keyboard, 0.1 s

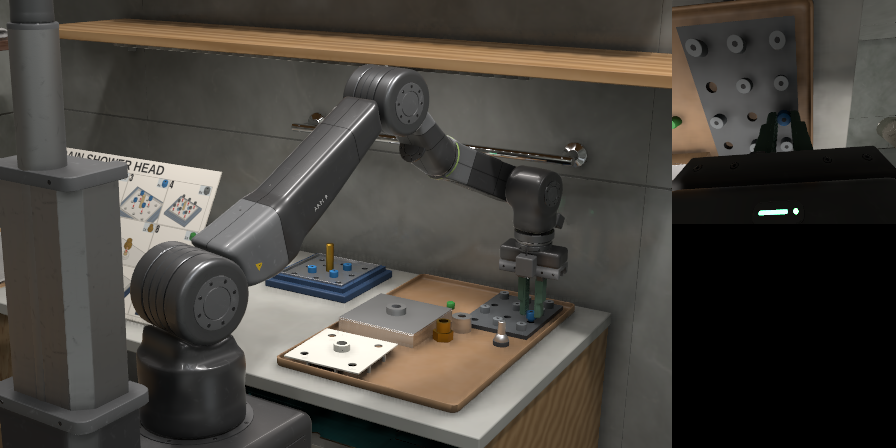R 357 639 1711, 4 100 6, 85 0 -53, 16. Base. Camera 677, 0 27 96, 100 -1 0

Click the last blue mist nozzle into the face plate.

> a9 r10 w7 x16
